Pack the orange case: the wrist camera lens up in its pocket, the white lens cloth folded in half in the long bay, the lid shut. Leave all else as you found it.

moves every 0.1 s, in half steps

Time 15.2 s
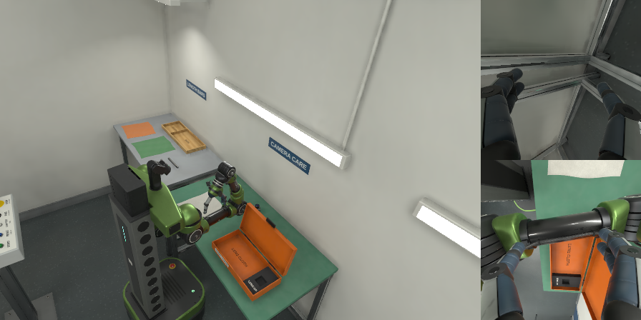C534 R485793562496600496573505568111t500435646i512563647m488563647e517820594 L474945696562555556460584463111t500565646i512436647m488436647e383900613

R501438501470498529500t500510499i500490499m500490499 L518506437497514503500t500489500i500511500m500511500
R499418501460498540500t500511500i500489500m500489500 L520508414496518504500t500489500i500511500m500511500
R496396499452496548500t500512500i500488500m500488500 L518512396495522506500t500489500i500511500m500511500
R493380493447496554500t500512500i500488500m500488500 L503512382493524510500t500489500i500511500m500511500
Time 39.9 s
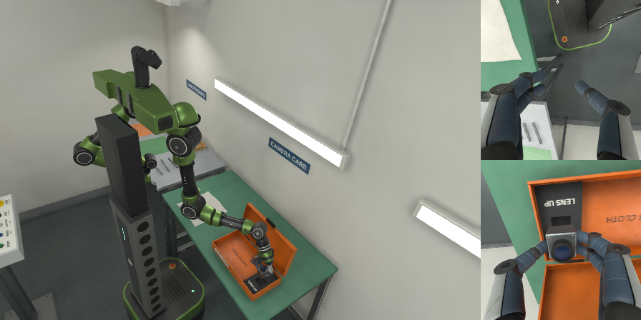C534 R552827485500600501442499581038t500474644i512529646m488529646e460760525 L378815608515599507410517459046t500532645i512469647m488469647e311727578

hold
R500498500499500499500
hold
hold
R497518500501500501500
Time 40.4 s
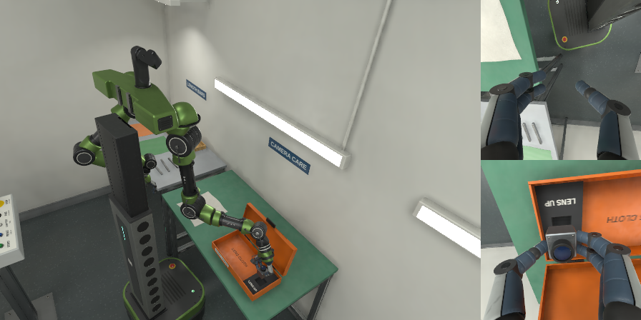C534 R552827485500600500442500581038t500474644i512529646m488529646e460760525 L378815608515599507410517460046t500532645i512469647m488469647e311727578

R496538499
R494552497
R497554497501498501500
R497548497
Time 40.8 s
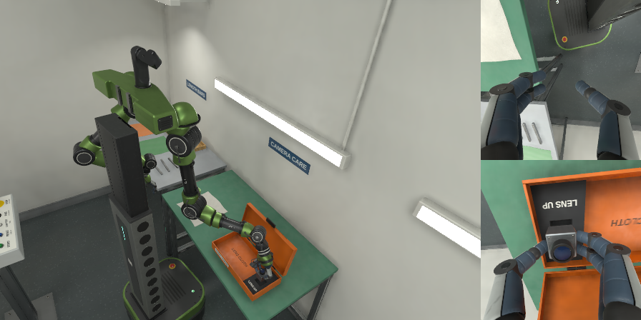C534 R551834485499600501442499581038t500474644i512529646m488529646e462760524 L378815608515599507410517460046t500532645i512469647m488469647e311727578

R499540499
R499526501
hold
R499502501
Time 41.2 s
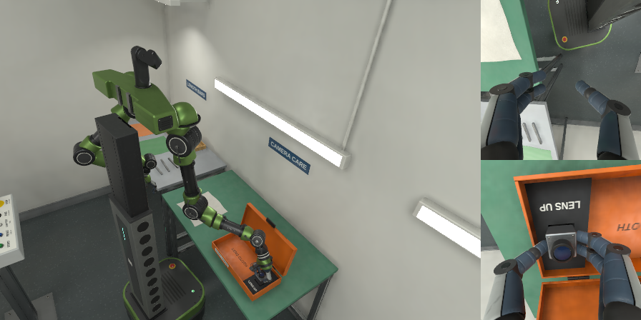C534 R551840485499600501441498581038t500474644i512529646m488529646e463760524 L378815608515599507410517459046t500532645i512469647m488469647e311727578

hold
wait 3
R500498503
R502498504
hold
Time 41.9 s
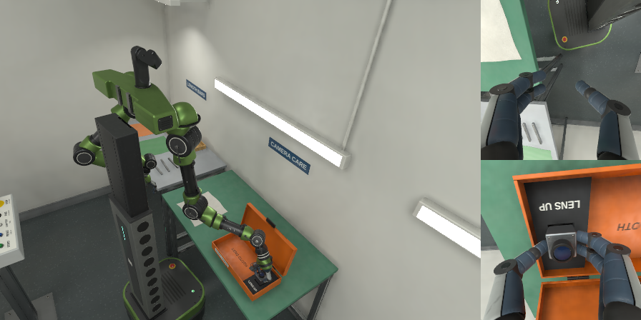C534 R551840485499600501441498581038t500474644i512529646m488529646e463760524 L378815608515599507410517459046t500532645i512469647m488469647e311727578

Rt500522493
hold
hold
R499500499
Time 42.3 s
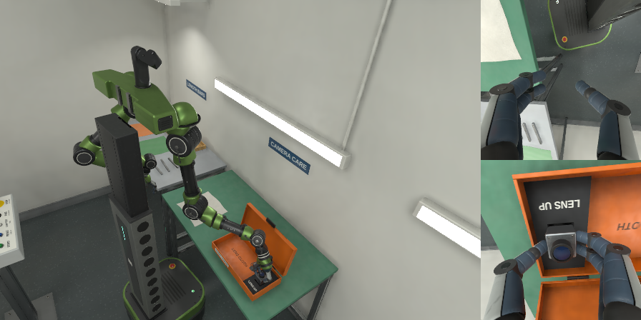C534 R552840485499600501441498581038t500473645i512528646m488528646e463760524 L378815608515599507410517459046t500532645i512469647m488469647e311727578

R497504500
R497510500
R499512501
R499512501
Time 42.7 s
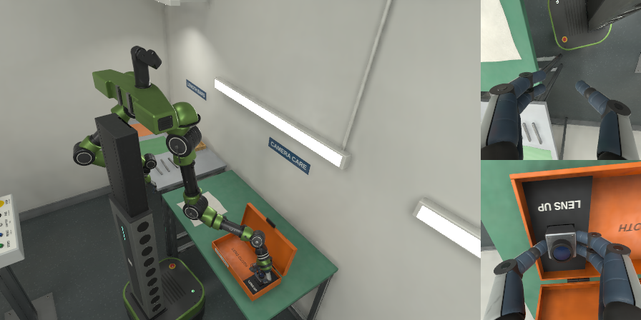C534 R551842485499600501441498581038t500473645i512528646m488528646e463760523 L378815608515599507410517460046t500532645i512469647m488469647e311727578

R499512501
R499512501
R500514500
R500514500
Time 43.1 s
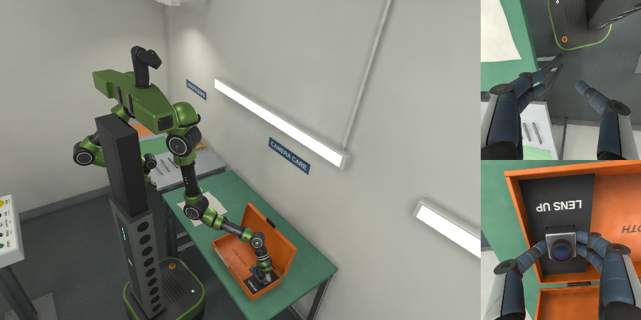C534 R551844485499600501441498581038t500473645i512528646m488528646e464760523 L378815608515599507410517459046t500532645i512469647m488469647e311727578

R500512500
R497512500
R499512501
R499510501
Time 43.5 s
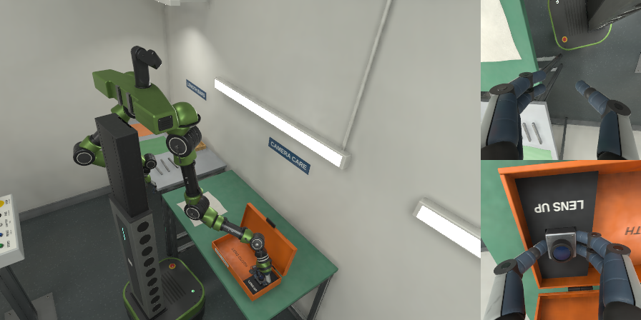C534 R551846485499600501441498581038t500473645i512528646m488528646e465760523 L378815608515599507410517459046t500532645i512469647m488469647e311727578

hold
R500498500
hold
hold
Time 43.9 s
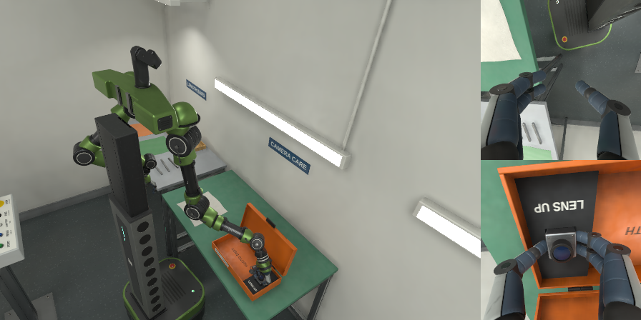C534 R551846485499600501441498581038t500473645i512528646m488528646e465760523 L378815608515599507410517460046t500532645i512469647m488469647e311727578

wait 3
R497500500t500516496i500484496m500485496
Rt500505499i500495499m500495499
Rt500499500i500501500m500501500
Rt500498500i500502500m500502500
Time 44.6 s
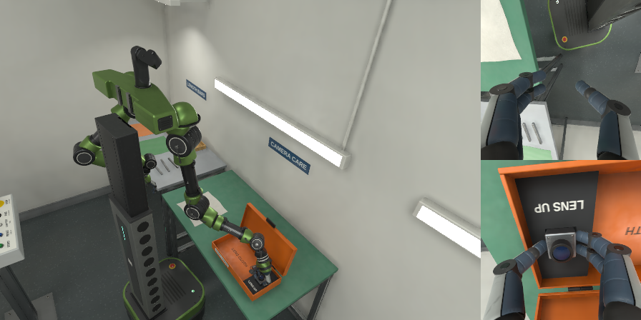C534 R551846485499600501441498581041t500471645i512530646m488529646e465760523 L378815608515599507410517459046t500532645i512469647m488469647e311727578

Rt500497500i500503500m500503500
Rt500495500i500504500m500504500
Rt500494500i500505500m500505500
Ri500503500m500503500
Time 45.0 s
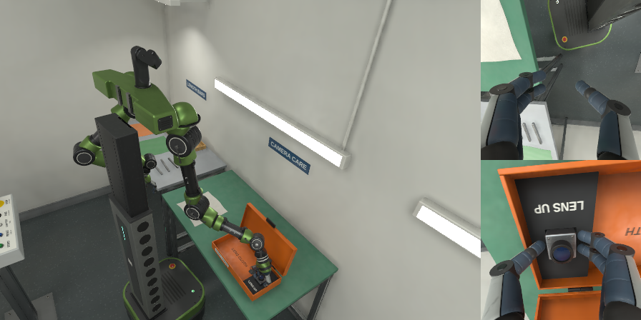C534 R551847485499600501441498581051t500466645i512534646m488534646e465760523 L378815608515599507410517460046t500532645i512469647m488469647e311727578

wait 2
R500494500
R500472500
R497448506
R488426519
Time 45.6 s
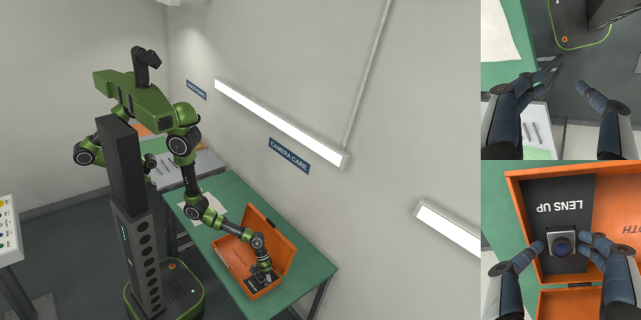C534 R551843485499600501441498581053t500464645i512535646m488534646e464760523 L378815608515599507410517459046t500532645i512469647m488469647e311727578

R473418541500502500500 L501500501
R457424569503510500500 L512504508
R442440594506518500500 L525508515501498499500
R432464611508530500500 L542514523503496497500
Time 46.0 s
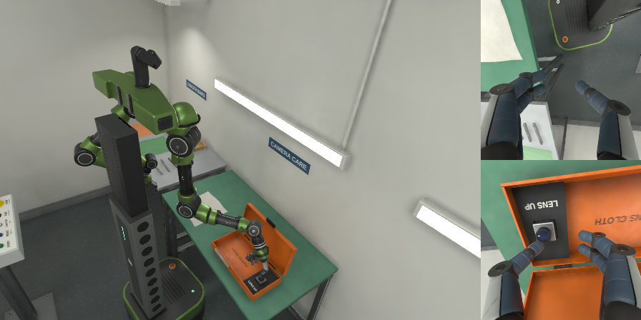C534 R545830495499600502445498583053t500464645i512535646m488534646e453761527 L380816609516599507410517459046t500532645i512469647m488469647e313729578

R426484617510538498500 L553516528501494496500
R425498621510544498500 L561518532501494496500
R425504621511546500500 L565520533501494496500
R425506621511546500500 L565520533503494497500
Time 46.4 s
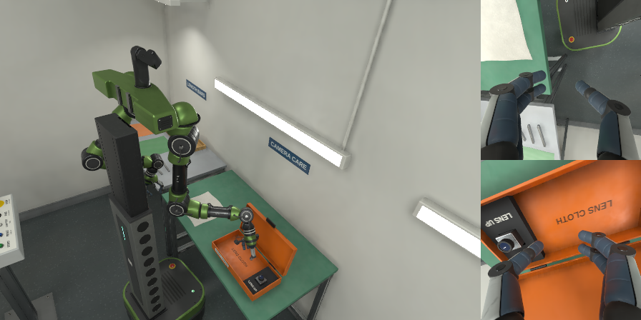C534 R533828514502600507466494594053t500464645i512535646m488534646e441760527 L389819614518598509412520457046t500532645i512469647m488469647e321737579

R423506623511546500500 L565520533503494497500
R424506623511546500500 L565520533503494497500
R424506623511546500500 L565520533501494496500
R422506622514546500500 L565520533501494496500
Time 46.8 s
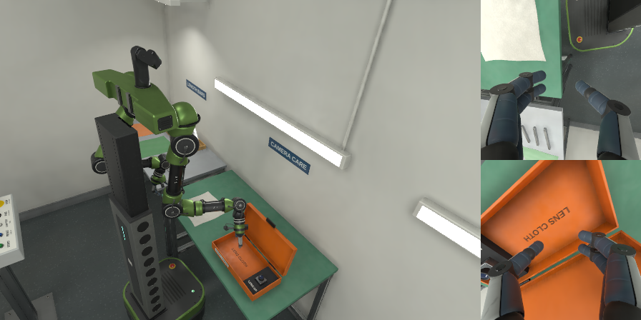C534 R520829535506599512492489599053t500464645i512535646m488534646e434759521 L400823620519598511414522454046t500532645i512469647m488469647e330744584

R422504622514546500500 L565520533501494496500
R422506621514546500500 L565520533503494497500
R423504623513546501500 L565520533504494496500
R424506623513544501500 L566520532503494494500
